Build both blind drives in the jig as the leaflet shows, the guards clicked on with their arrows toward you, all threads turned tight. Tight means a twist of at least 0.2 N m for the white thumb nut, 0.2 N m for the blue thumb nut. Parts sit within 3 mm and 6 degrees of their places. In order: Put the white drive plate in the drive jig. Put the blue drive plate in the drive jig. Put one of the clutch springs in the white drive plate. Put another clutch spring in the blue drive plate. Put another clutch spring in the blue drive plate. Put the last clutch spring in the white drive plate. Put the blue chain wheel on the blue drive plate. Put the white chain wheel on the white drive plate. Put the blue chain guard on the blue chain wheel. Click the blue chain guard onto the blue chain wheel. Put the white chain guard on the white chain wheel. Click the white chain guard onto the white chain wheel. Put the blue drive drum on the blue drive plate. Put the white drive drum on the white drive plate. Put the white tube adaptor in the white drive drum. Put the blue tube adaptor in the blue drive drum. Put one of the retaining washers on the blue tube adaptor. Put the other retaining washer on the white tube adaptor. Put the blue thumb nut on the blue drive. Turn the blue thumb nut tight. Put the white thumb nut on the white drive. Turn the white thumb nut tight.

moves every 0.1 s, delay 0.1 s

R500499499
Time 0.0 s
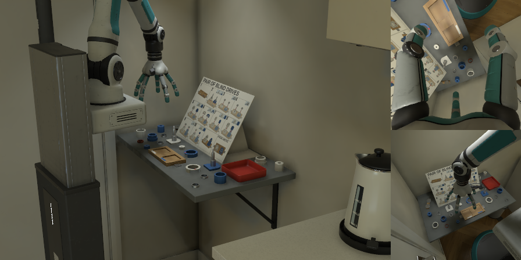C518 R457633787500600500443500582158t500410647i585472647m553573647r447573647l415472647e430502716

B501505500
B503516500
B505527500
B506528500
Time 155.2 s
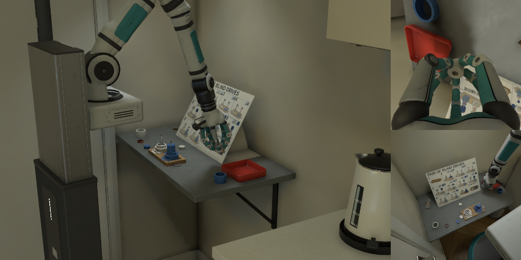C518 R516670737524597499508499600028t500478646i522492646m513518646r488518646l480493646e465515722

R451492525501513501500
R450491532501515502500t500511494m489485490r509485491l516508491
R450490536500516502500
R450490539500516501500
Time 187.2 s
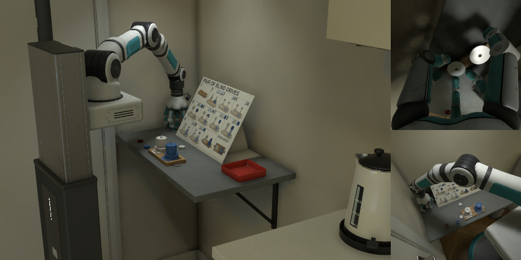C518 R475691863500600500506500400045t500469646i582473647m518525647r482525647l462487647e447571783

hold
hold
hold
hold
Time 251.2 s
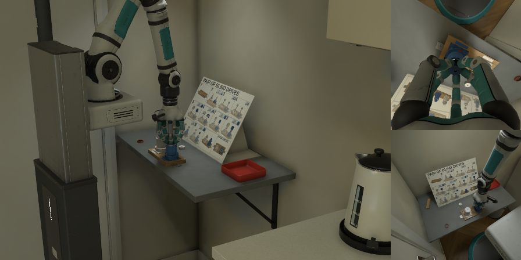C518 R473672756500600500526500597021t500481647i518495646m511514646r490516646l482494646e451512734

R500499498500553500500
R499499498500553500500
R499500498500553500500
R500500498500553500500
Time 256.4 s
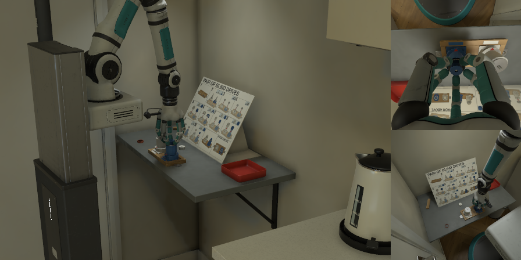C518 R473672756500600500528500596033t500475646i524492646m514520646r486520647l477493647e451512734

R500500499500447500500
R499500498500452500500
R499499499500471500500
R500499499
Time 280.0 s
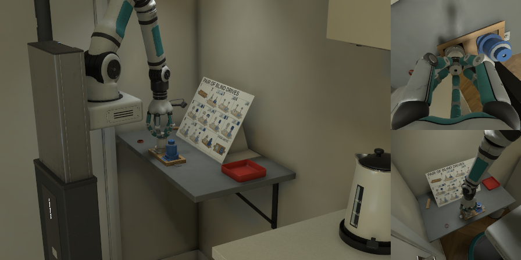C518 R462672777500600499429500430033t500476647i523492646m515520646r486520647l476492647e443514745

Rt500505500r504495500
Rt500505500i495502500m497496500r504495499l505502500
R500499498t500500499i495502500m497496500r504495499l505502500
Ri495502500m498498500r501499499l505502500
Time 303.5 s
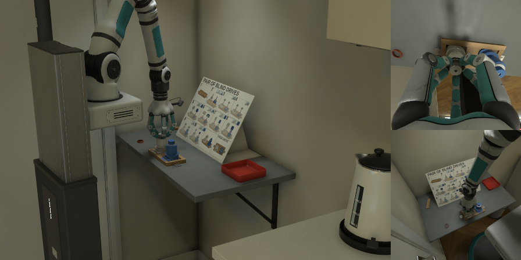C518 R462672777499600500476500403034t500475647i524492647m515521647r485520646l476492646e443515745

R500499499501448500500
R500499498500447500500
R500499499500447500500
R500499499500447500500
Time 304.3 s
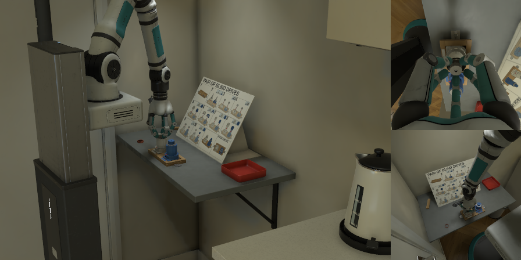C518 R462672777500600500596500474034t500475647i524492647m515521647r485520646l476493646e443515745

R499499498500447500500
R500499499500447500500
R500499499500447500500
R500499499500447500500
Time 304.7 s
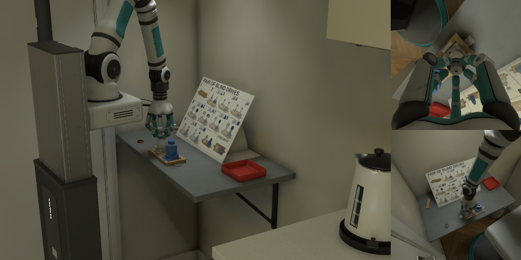C518 R462672777500600500587500550034t500475647i524492647m515521647r485520646l476493646e443515745

R500500499500447500500
R500500499500447500500
R499499498500447500500
R499499498500447500500
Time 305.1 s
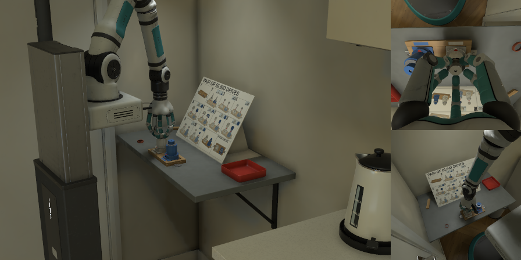C518 R462672777500600500526500596034t500475647i524492647m515521647r485520646l476493646e443515745

R500499499500447500500
R500499499500447500500
R500499499500457500500
R500499498500477500500
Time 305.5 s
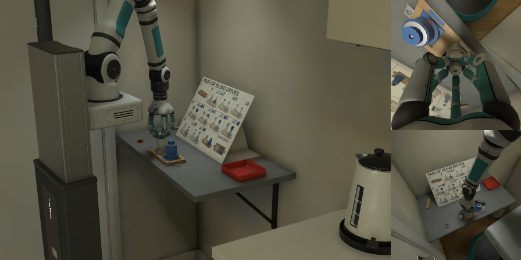C518 R462672777500600500452500588034t500475647i524492647m515521647r485520646l476493646e443515745

hold
hold
hold
Rt500503500i497501500m498497500r501498500l502500500
Rt500505500i495501500m497496500r503496500l504501500
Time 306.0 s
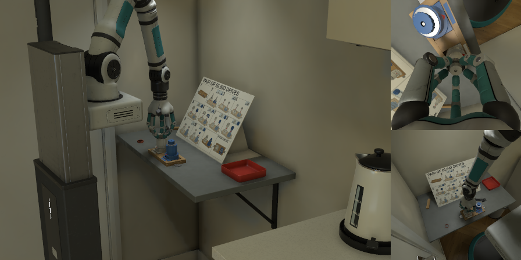C518 R462672777500600500442500581033t500475647i524492647m514520647r486520646l476493646e443515745

Rt500505500m497496500
Rt500505500i495502500m497495500r503496500l504501500
Rt500505500i495502500m497495500r503496500l504501500
Rt500501500i495502500m497495500r500500499l504501501
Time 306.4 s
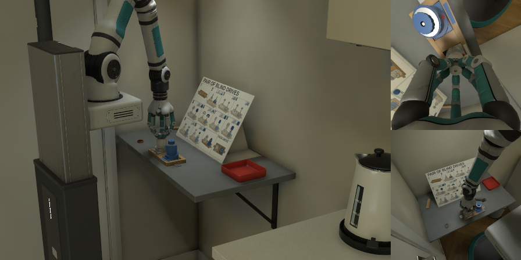C518 R462672777500600500442500581025t500480647i519494647m512516647r488517647l480493646e443515745

Rt500502499i498501499m498498499r501498499l501500500
Rt500508496i490503494m493491494r506491495l508503495
Rt500515492i482506489m488484488r512484490l517506489
Rr512484489
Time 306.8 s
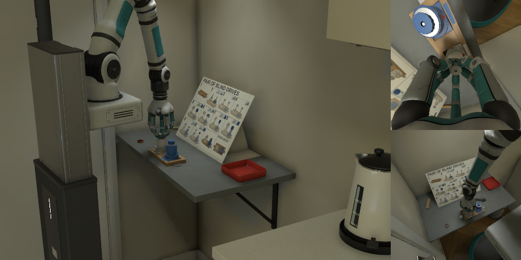C518 R462672777500600500442500581022t500481647i517494646m511515647r488515646l482494646e443515745

R500499499500510500500t500513493i484505490m489485489r511486490l516505491
R500499499500531500500i484505490
R500499499500547500500t500513493i483506490m488485489r511485490l517504490
R500499499501552499500t500514492i482507489m487484488r512484489l519504489
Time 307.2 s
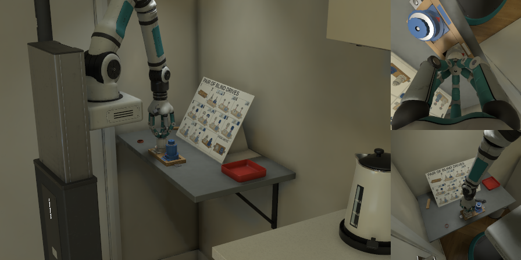C518 R462672777500600499468501595021t500482647i516494646m511514647r489515646l482495646e443515745

R500499499501553499500t500517491i480508487m485482486r514481487l522505487
R500499499500554500500t500517490i479508486m484481485r514480486l522505486
R500499499500554500500
R500499499500554500500m484482485
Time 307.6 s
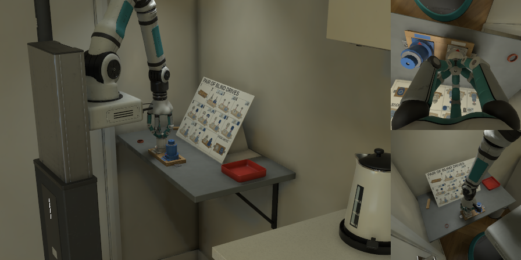C518 R462672777500600499545500589020t500482646i516494646m511514647r489515646l482495646e443515745

R499499498500554500500
R500499498500554500500
R500499498501553500500
R500499498501553500500
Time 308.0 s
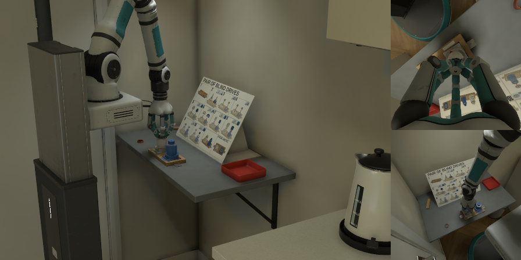C518 R462672777500600500598500522020t500482646i516494646m511514647r489515646l482495646e443515745

R499499498500554500500
R499499499500554500500i479509486m483482484l523503486
R499499499500554500500
R500499498500554500500i480511486m481484484r511479485l523501486
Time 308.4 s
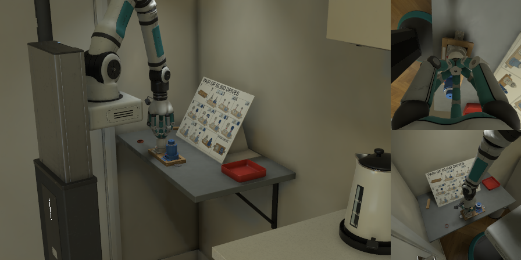C518 R462672777500600500584500446020t500482646i516492646m513512646r491516646l482496646e443515745

R500499498500554500500
R499499499500541500500i481514486m478486485r508478486l524498486
R499499499500520500500i481516486m477487485l524496487
Ri482518486m476488485r505476487l524494487
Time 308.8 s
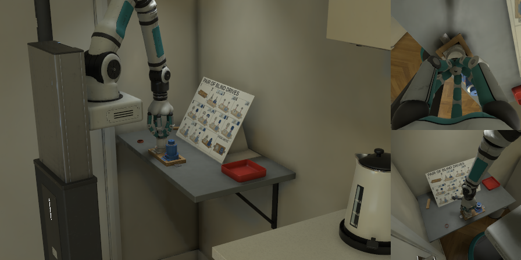C518 R462672777500600500543500410020t500482646i515490646m514511646r494518646l482496645e443515745

hold
Rt500516491i483517487m477487485l522502487
Rt500508496i491506495m490492494r504489495l510502495
Rt500499500i500499500m500499500r501500500l499502500
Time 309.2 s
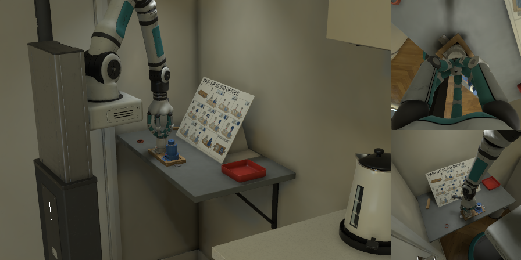C518 R462672777500600500543500410021t500482646i515490646m514512646r494518646l483492645e443515745

Rm501500500r500500499
Rt500499500i501500500r499500500l499500500
Rm499501499r499500499l499500499
Rt500499499i501501499m499502499r498500499l499500499
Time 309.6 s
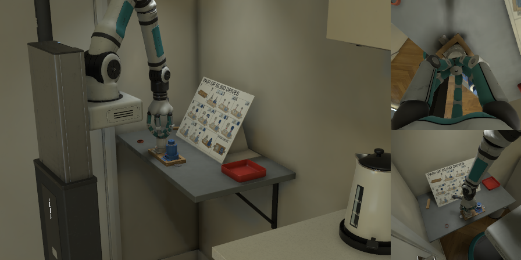C518 R462672777500600500542500409025t500480647i516488646m517513647r494520646l481493645e443515745

Rt500494500i506500500m501506500r495503500l495498500
Rt500489500i512500500m503511500r490506500l491497501
Rt500488500i516500500m504513500r489508501l488496501
Rt500489500i514499500m505512500r489508501l487496501
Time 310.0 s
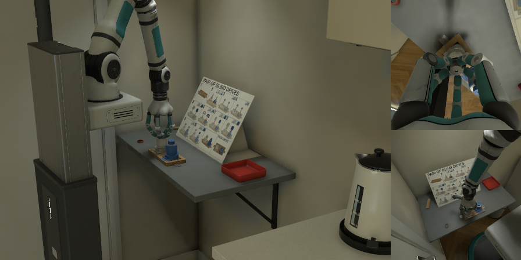C518 R462672777500600500542500409041t500471646i526489646m518522646r486524646l474491646e443515745

Rt500490500i512498500m505510500r491508501l487496501
Rt500489500i511498500m506510500r492509500l487496500
Rt500489500i511497500m506510500r493509500l488496500
Rt500488500i511497500m507510500r493510500l488496500
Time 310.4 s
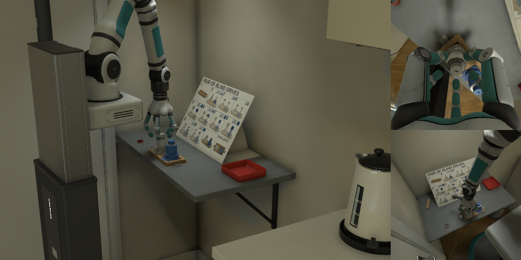C518 R462672777500600500542500409068t500458646i540487646m525534646r476534647l459486646e443515745

Rt500489500i511497500m507510500r492510500l488497500
Rt500489500i511496500m507510500r492510500l488497500
Rt500489500i512496500m507510500r492510500l488496500
Rt500489500i511496500m506509500r494508500l490497500
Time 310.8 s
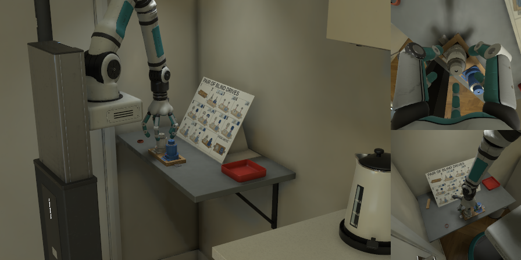C518 R462672777500600500542500409096t500444646i552483646m533545646r467545647l446483646e443515745

Rt500493500l494498500
Rr498503500
hold
hold
R500496498
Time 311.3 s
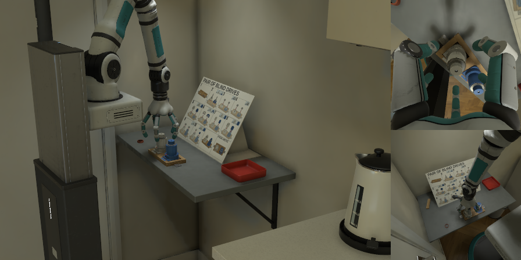C518 R462672777500600500542500409109t500437646i560480646m536551646r463551647l440481647e443515745

R500491497500499500500
R501479496500495500500
R501465494500491500500
R501453491500488500500
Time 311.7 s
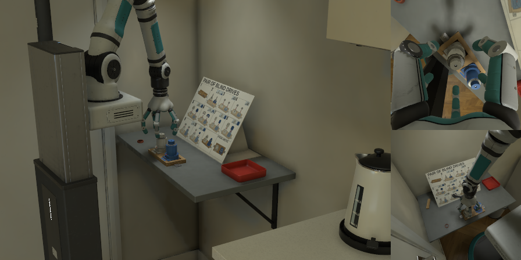C518 R462664776500600500548500412109t500437646i560480646m536551646r463551647l440481647e439509738

R502445489500486500500
R502445489500486500500
R502450491500487500500
R501464493500490500500
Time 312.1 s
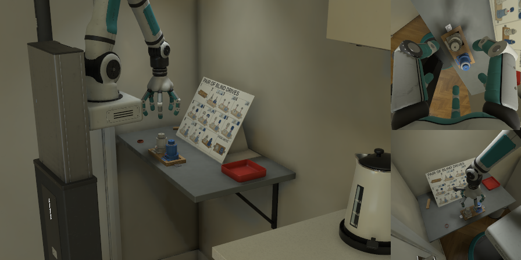C518 R463642772500600500565500424109t500437646i560480646m536551646r463551647l440481646e428500717

R501480495499494500500
R501492497499496501500
R502496498
R501498498500499500500
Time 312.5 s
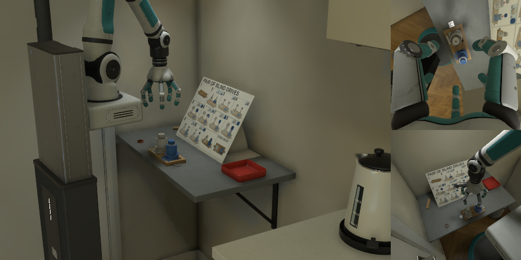C518 R463636771500600500570500429109t500437646i560480646m537551646r463551647l440481646e425499712

hold
hold
R500499499
hold
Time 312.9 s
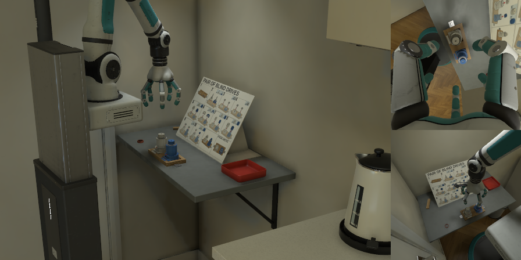C518 R463636771500600500570500429109t500437646i560480646m537551646r463551647l440481646e425499712

hold
hold
hold
hold
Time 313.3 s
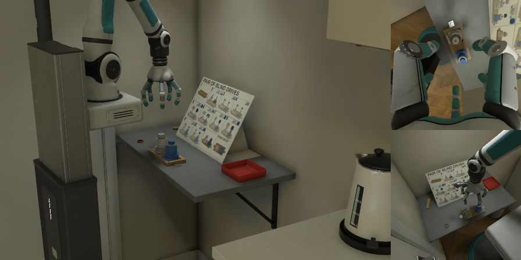C518 R463636771500600500570500429109t500437646i560480646m537551646r463551647l440481646e424499712

hold
hold
hold
hold
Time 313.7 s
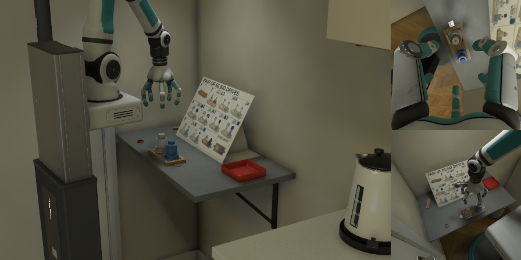C518 R463636771500600500570500429109t500437646i560480646m537551646r463551647l440481646e425499712

done
